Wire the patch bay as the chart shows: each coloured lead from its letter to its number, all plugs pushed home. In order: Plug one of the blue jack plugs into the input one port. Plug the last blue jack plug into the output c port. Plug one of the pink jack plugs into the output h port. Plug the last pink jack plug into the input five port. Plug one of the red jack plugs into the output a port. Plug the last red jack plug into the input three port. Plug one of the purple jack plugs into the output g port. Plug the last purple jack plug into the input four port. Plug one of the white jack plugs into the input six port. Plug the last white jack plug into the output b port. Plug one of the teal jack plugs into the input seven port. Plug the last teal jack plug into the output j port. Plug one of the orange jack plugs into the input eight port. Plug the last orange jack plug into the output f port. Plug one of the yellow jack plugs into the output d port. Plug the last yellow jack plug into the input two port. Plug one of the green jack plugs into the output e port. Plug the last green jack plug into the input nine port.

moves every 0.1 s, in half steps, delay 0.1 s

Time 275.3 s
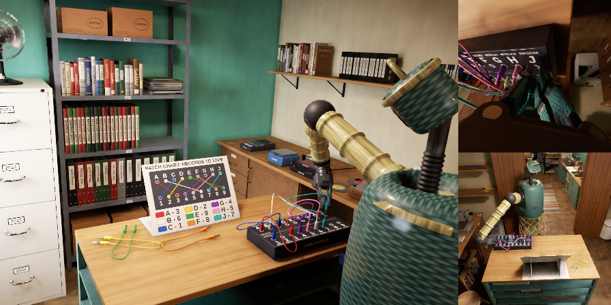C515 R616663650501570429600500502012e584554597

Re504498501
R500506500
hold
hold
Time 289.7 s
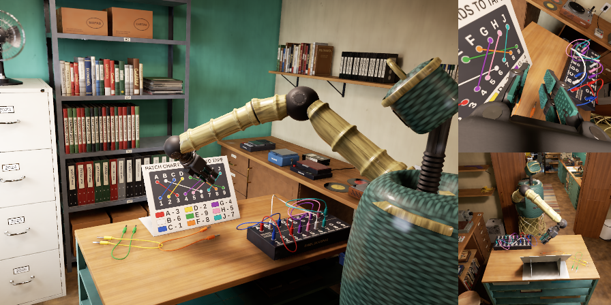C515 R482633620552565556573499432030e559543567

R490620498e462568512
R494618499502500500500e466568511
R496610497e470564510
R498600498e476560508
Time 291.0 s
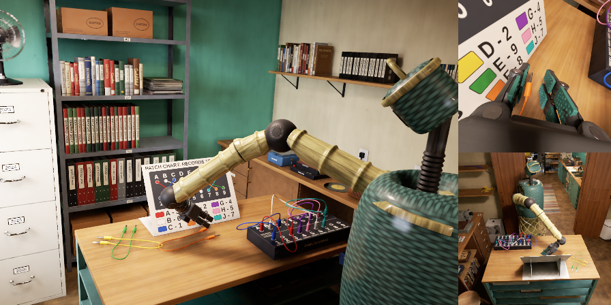C515 R480676619552564556573500432030e547569570

R496504499500496500500
R494508499
R494510499500498500500
R498510500
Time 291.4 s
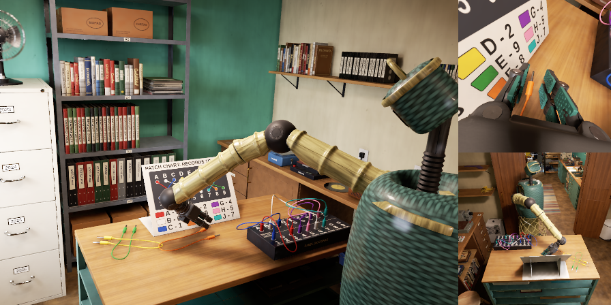C515 R479677619551564557575500434030e546570569

R500510500
R500510500
R500512500
R502512498
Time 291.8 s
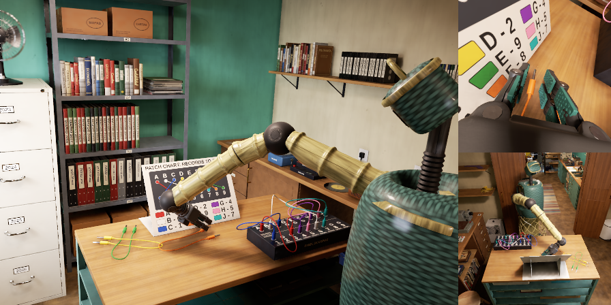C515 R479680619551564557575500434030e546571569

R502510498
R500510500
R498510500
R500500500
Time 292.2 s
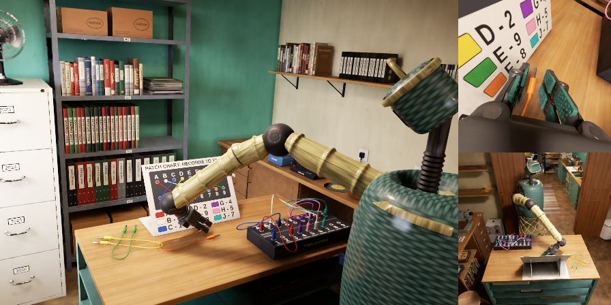C515 R479681619551564558575500434030e545572569

hold
R500500500
hold
hold
hold
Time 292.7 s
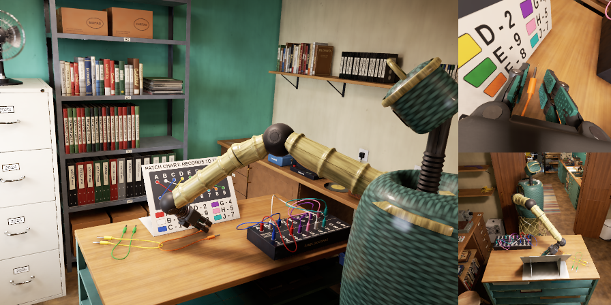C515 R479681619551564557575500434030e545572569

R500500500500500500469
hold
hold
hold
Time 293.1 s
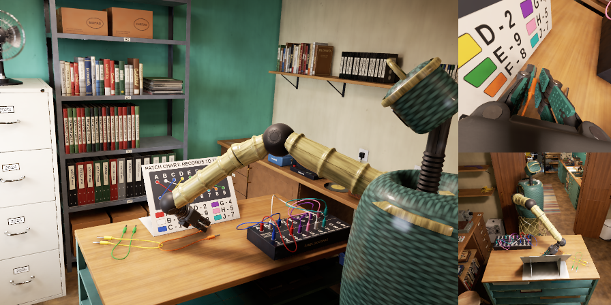C515 R479681619551564557575500434012e545572569

hold
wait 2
R498490498
R497476495500500502500
R493456491495502503500
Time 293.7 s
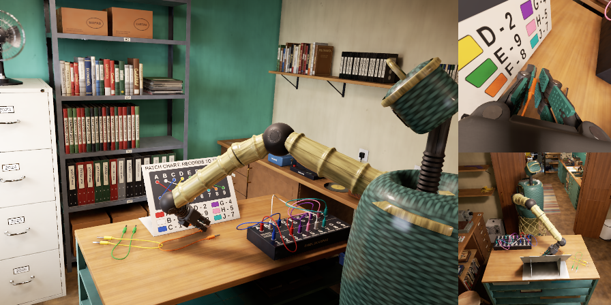C515 R479679619550564557575500434012e546570568

R488438484491502507500
R479422477486502514500e533444511
R470414469479502521500e543442521
R465412464472502526500e551442526
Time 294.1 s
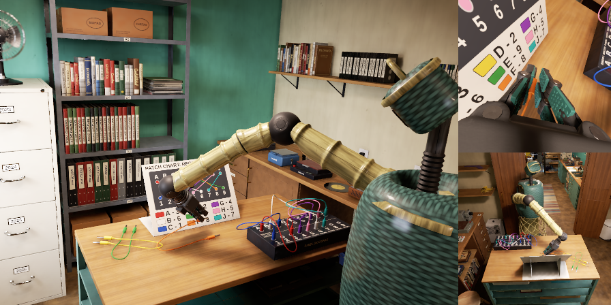C515 R474663614544575549574500433012e552559570

R463416464467502529500e556448531
R463418464465500531500e559456536
R463420464464500533500e561466540
R465418466463502533500e562474542
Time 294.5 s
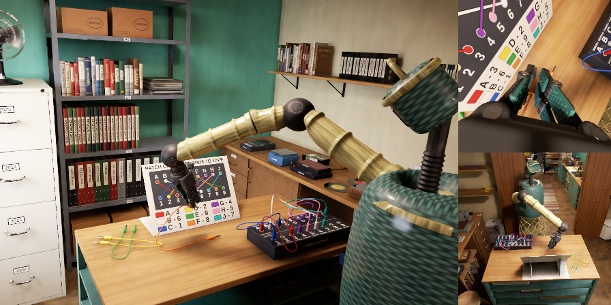C515 R466644606525593528574500433012e564549577

R466416468463502533500e560482542
R470408473464500533500e560486542
R475406476467500531500e557490539
R479400480469500530500e551490534
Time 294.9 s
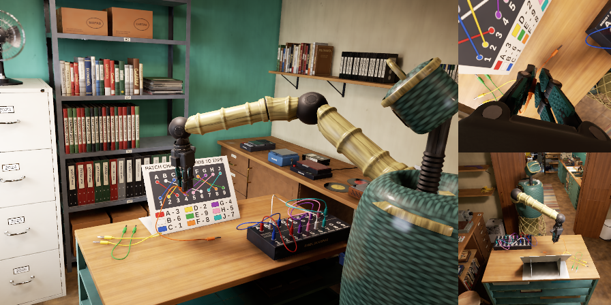C515 R460624600502600503574500432012e577545586

R480398483472500526500e544492527
R484396485474500522500e537492520
R487400490477500521500e532494517
R491410493481500517500e526496514
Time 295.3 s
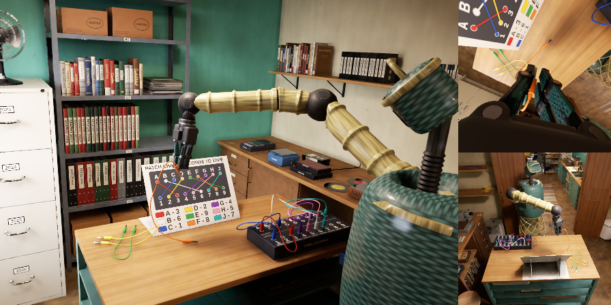C515 R456601596485597483574500432012e585542590

R495424495484500514500e519496509
R495438495486500512500e514496504
R495446495490500511500e510496504
R497450495493500509500
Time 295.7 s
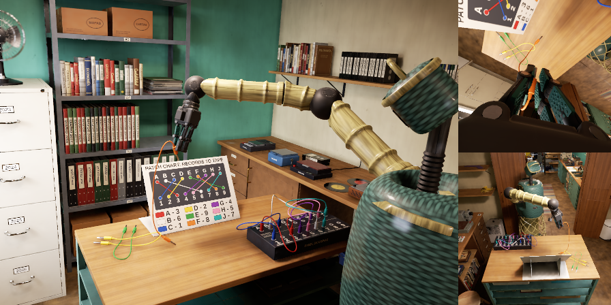C515 R455587596476594474574500432012e588541592

R499452496493500507500
R498448498491500507500
R496440497491500509500
R497426495488500510500
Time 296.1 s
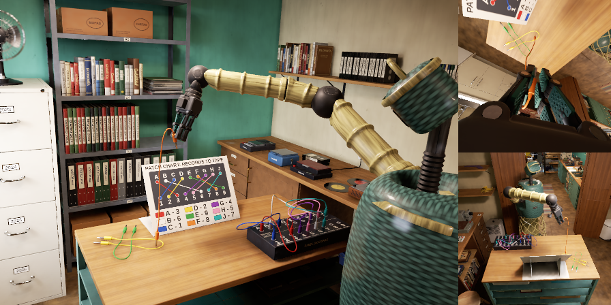C515 R455575595471590468574500432012e589540591

R497410495486500514500
R497400495486500514500e499496496
R497394495486500514500
R496392497486500514500
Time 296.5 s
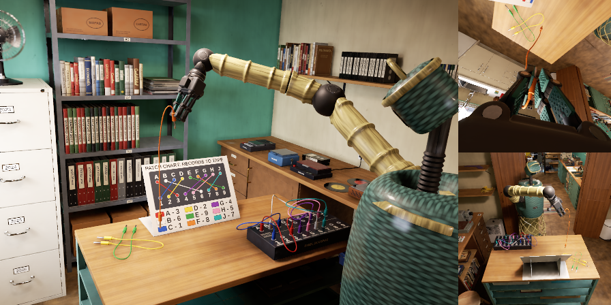C515 R454553595462583459574500432012e589538589

R496392497486500514500
R497398495486500512500
R497410495488500510500
R498426498491500509500
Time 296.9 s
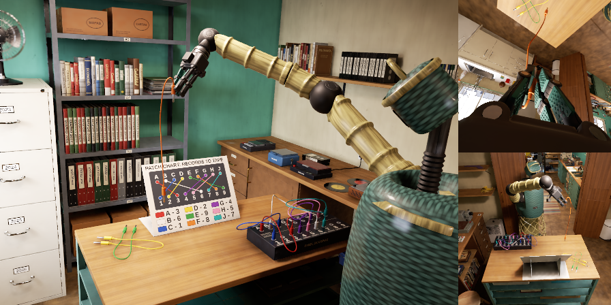C515 R454531594455575451574500432012e584535584

R498442498493500507500
R498462498495500505500
R498480498
R500490500
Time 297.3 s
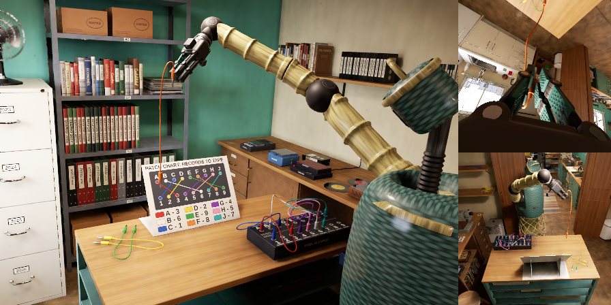C515 R454522594452571448574500432012e581534580

R500496500500500502500
hold
hold
hold
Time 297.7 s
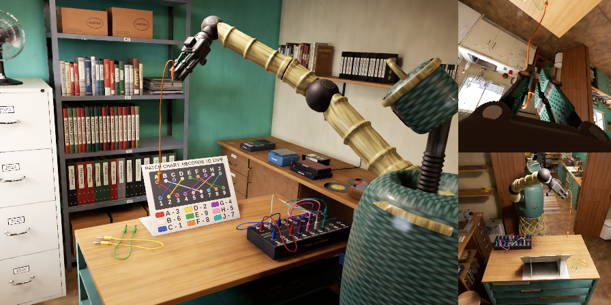C515 R454522594452571448574500432012e581534580

hold
hold
hold
hold
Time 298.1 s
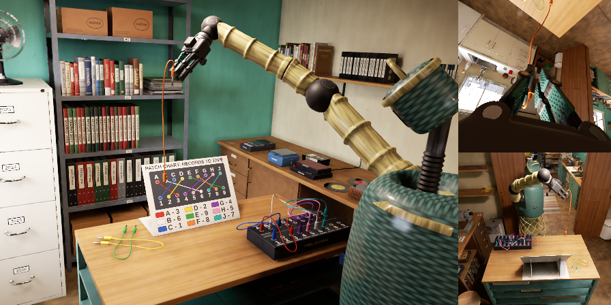C515 R454522594452571448574500432012e581534580

hold
hold
hold
hold
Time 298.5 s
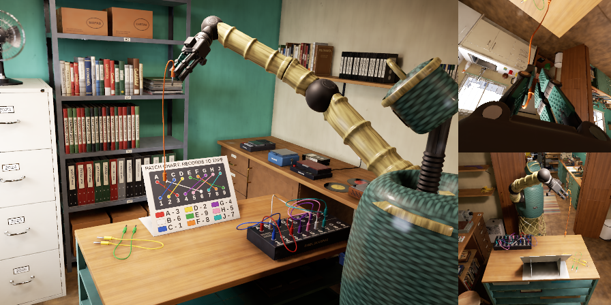C515 R454522594452571448574500432012e581534580

hold
hold
hold
hold
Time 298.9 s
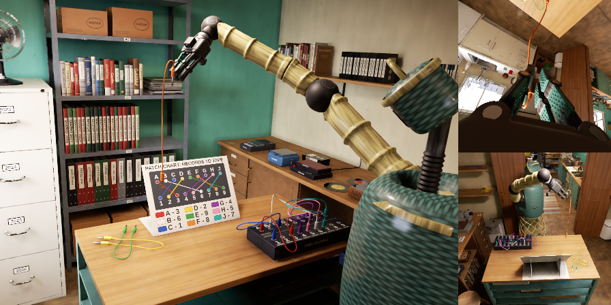C515 R454522594452571448574500432012e581534580

hold
hold
hold
hold
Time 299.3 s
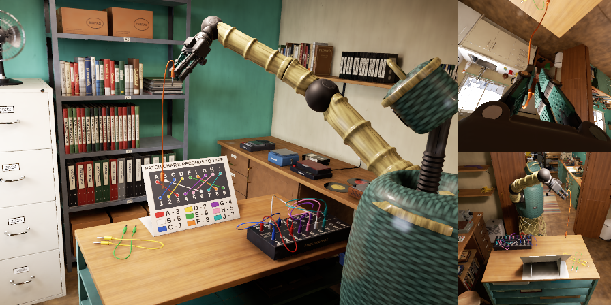C515 R454522594452571448574500432012e581534580

hold
hold
hold
hold
R506500503500502498500
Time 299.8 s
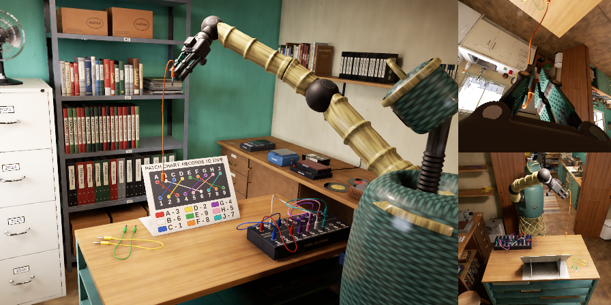C515 R454522594452571448574500432012e581534580

R511502506
R522504514503504496500
R533506521505508495500e543492525
R546506531507512493500e558488527
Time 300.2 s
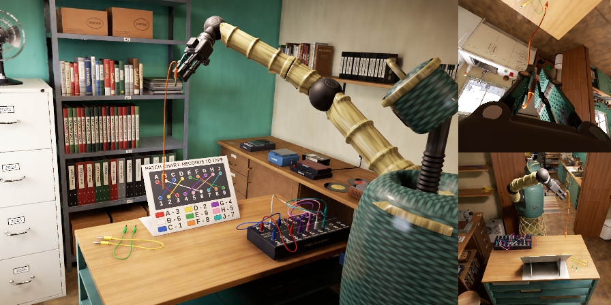C515 R458523597452573451571499429012e587532584

R559508540509514491500e571482527
R570512547510518489500e579480527
R577514553510520487500e581480523
R582514555510522485500e580480519
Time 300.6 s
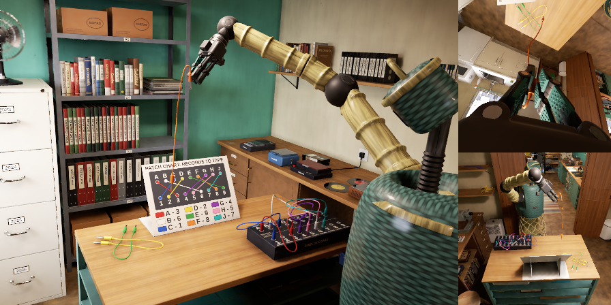C515 R473526608452580463561500421012e604528590

R584516558511522483500
R584516558509522483500
R582516557509522483500
R582516557509522483500
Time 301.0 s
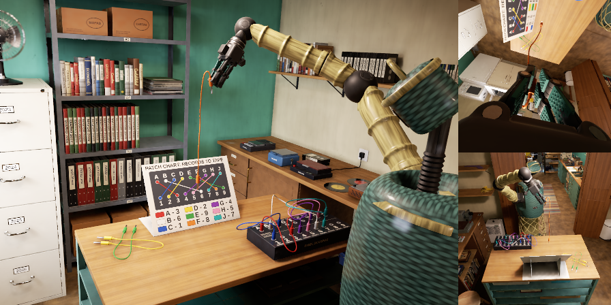C515 R491529621456587477546500411012e621524593

R582518557509522483500e556490507
R584518560507522481500e552494506
R584518560505524481500e546494503
R580520557505524483500e544496501
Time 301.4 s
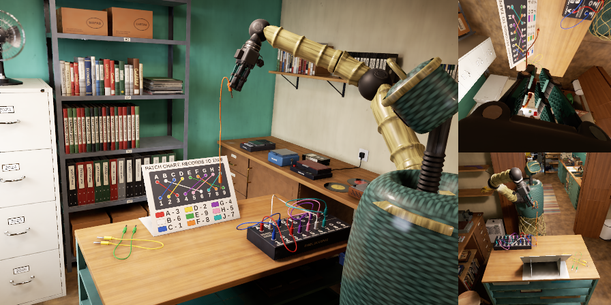C515 R510534635465593489530499404012e633522594

R580520557505522483500e540496500
R580522559505522483500e536498502
R580524557503524482500e534500503
R578530557503524482500e530504505
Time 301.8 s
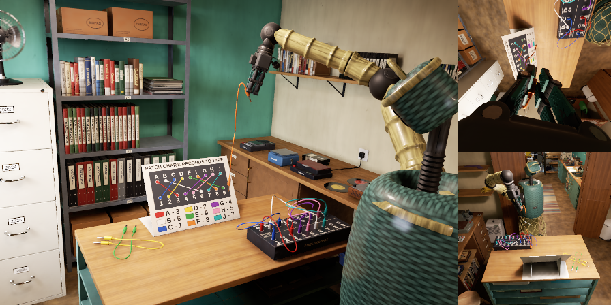C515 R528539648475597497512499401012e642523595

R578532557503524482500e529506507
R575540554500524484500
R571548552500522484500
R564562546500522486500
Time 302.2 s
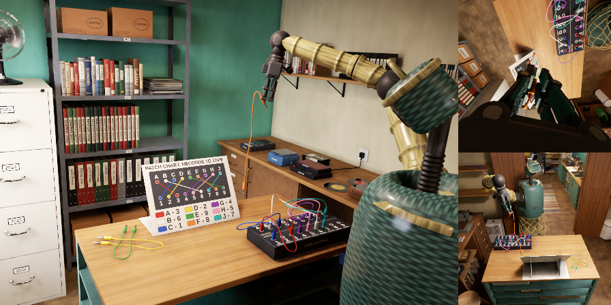C515 R545548661487599501494500400012e649525597

R555572537500522490500
R543584523499518492500e542528519
R533594511499514496500
R522600499500510500500
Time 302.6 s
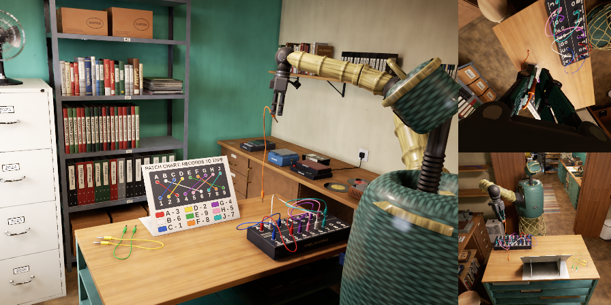C515 R555567667493600501480500402012e658530601

R520598489500508502500
R526594478499504504500e560536516
R533592473501502504500e571542515
R548582465501502506500e584542507
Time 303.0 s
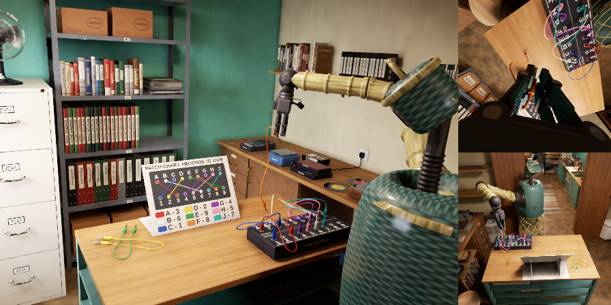C515 R561589663491600503476500403012e672537604

R559570457501500506500e595544501
R567558450501500506500e602552496
R569552446501500506500e604560492
R573550447501500508500e609574491
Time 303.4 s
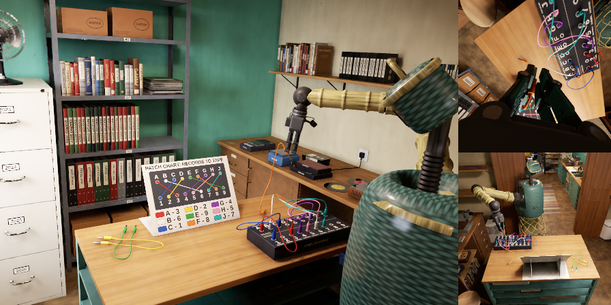C515 R575603653486599505476501403012e694549603

R575546447500500510500e609590489
R569542450500500510500e601602487
R562538453500498510500
R553534460502498510500
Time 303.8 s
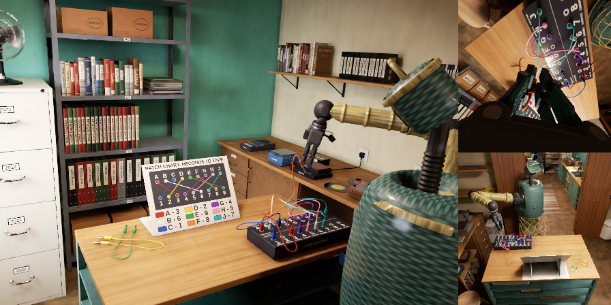C515 R591613642476597506476500403012e717572600

R546532465502500510500
R541528470500500510500
R539528472502498510500
R539532470502500510500e525650484
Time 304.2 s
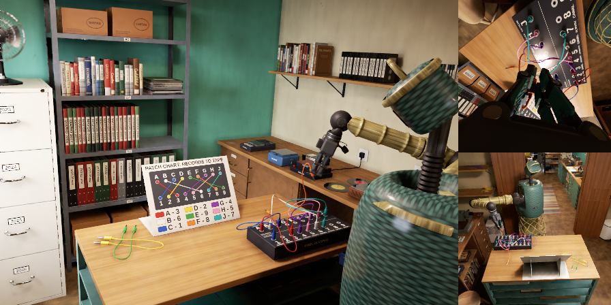C515 R600620635467594508476500403012e729604598

R541534470502500512500e527638470
R543536470504500515500e529624456
R546544467503500517500e538622439
R548552465505500519500e549616419
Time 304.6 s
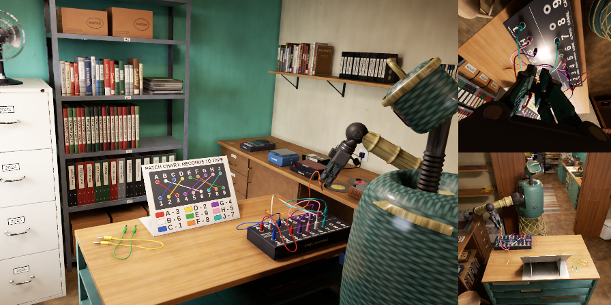C515 R610628628456589511476500403012e736634589

R548556467505500521500e551600407
R539554472505500521500e547586404
R528548478505500519500e534576414
R519542483504500515500e517572430
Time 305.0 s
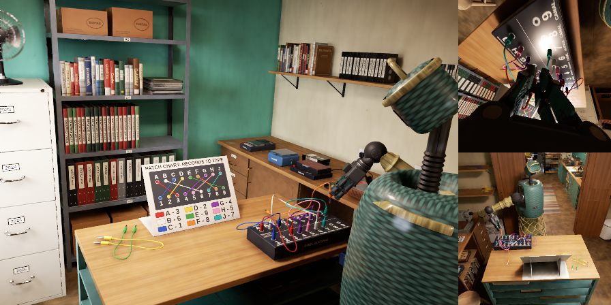C515 R619640623443581514476500403012e745654569

R512530488502500510500
R507518493501500508500
R503508496
R500502498
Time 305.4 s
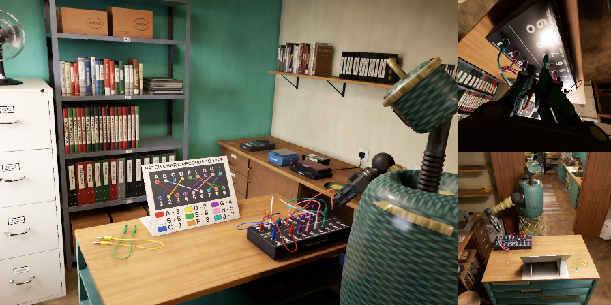C515 R622645621438577515476500403012e746663560

hold
hold
hold
hold
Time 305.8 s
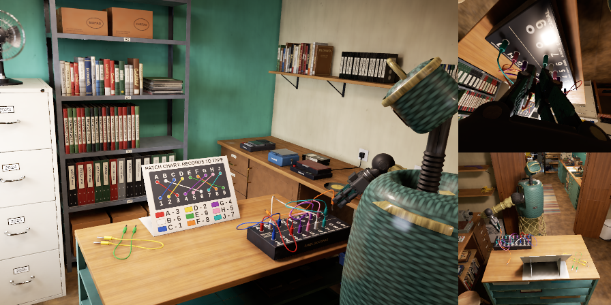C515 R622645621438577515476500403012e746663561

hold
R500508500
R502520500
R504534501
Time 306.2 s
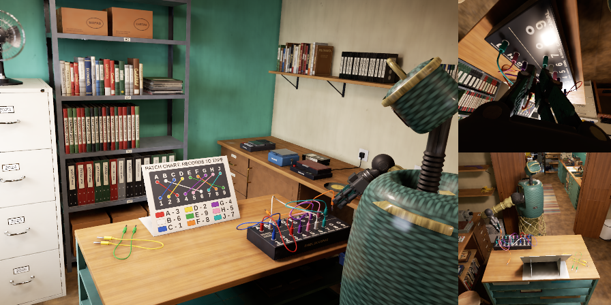C515 R622647621438577515476500403012e747664559

R504546501e504524472
R504548501e502526472
R502544500e502520476
R500532498
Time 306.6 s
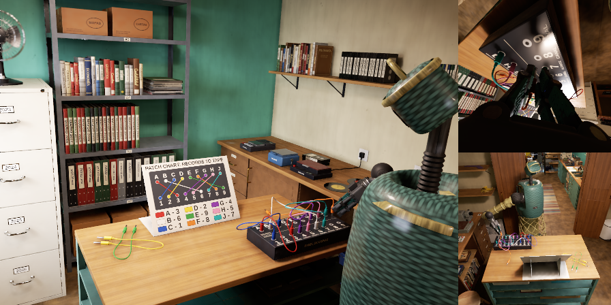C515 R623658622438577515476500403012e747668554

R500518498
R500506500
hold
hold
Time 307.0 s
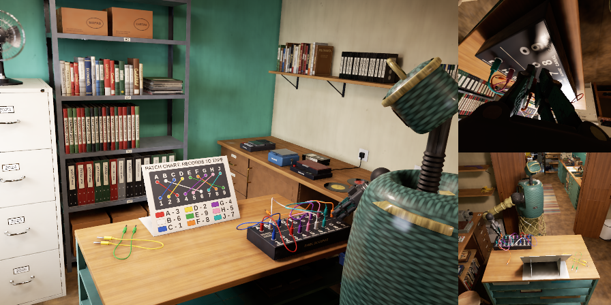C515 R623660621438577515476500403012e748669552

hold
R500502500
R500508500
R500510500
R500510500
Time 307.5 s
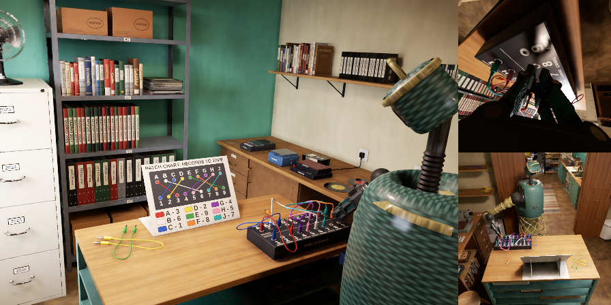C515 R623662622438577515476500403012e748669552

R498510498
R498510498500500498500
R500508498498500490500
R500504498495500479500e501456543
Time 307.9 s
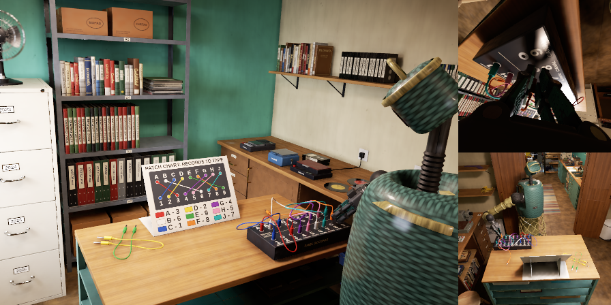C515 R623664622440579515476500403012e749668552

R500502498492500470500
R502504500491500466500
R502504500491500466500
R500504500491500466500e487422571
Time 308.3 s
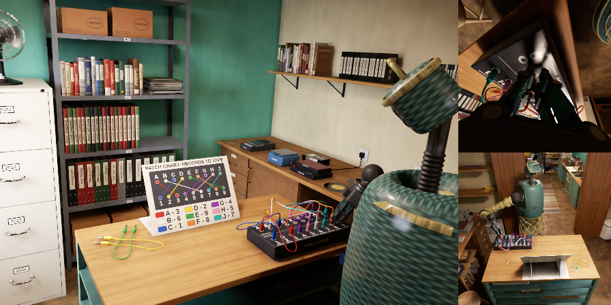C515 R623664622459591511476500403012e748653566

R500504498491500466500
R500504500491500466500
R502508500492500472500
R502514500495500479500
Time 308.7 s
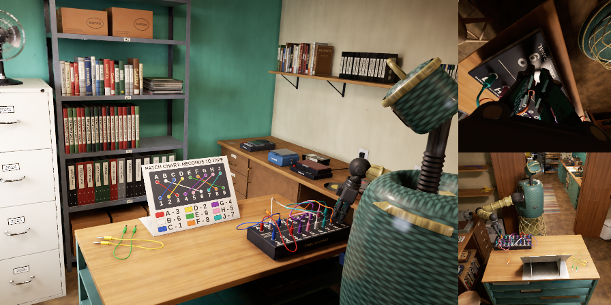C515 R622664622479598505476500403012e744637579

R502518500496500487500
R502522500
R502524500
R504522499
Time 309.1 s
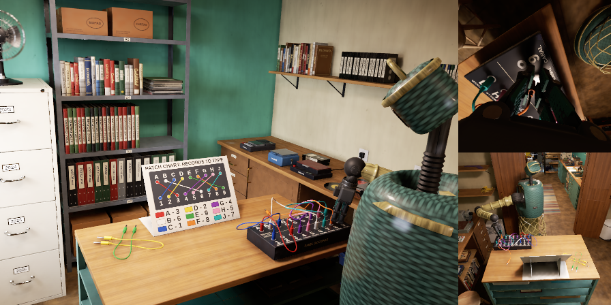C515 R622666622482598504476500403012e743634581

R502522498
R502520500499500496500
R502520500
hold
hold
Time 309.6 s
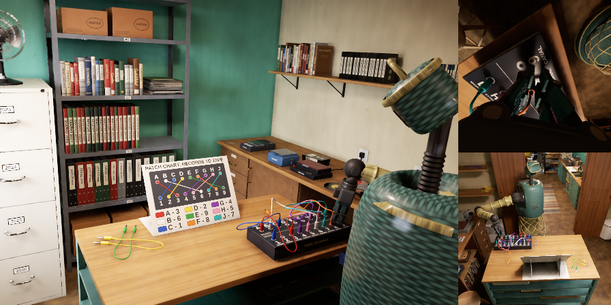C515 R622666622483598505476500403012e743634581

R500502502500500500500
hold
hold
hold
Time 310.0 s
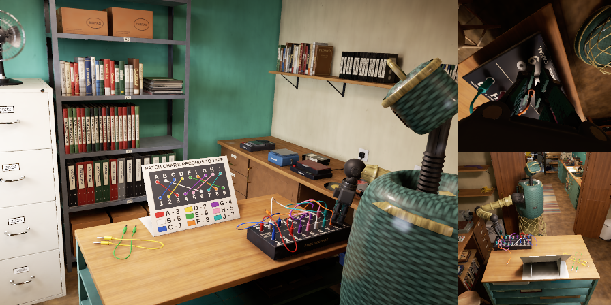C515 R622666622483598504476500403012e743634581

R500500500500500500500
hold
hold
hold
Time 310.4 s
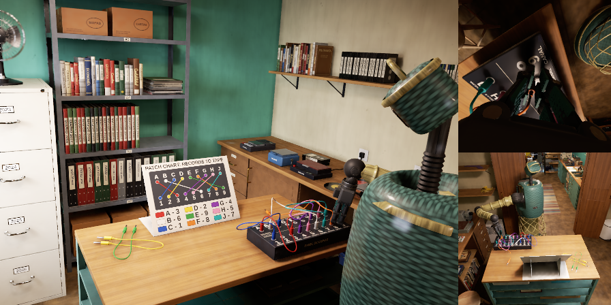C515 R622666622483598504476500403012e743634581

hold
hold
hold
hold
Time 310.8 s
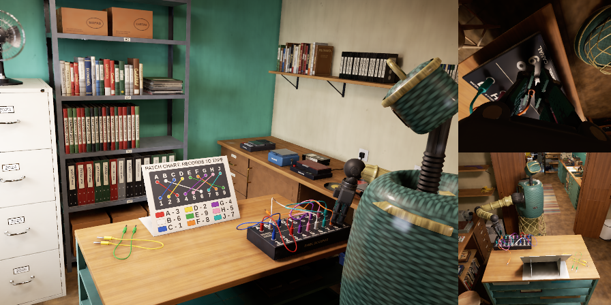C515 R622666622483598504476500403012e743634581

R500500500500500500511
hold
hold
R498498498
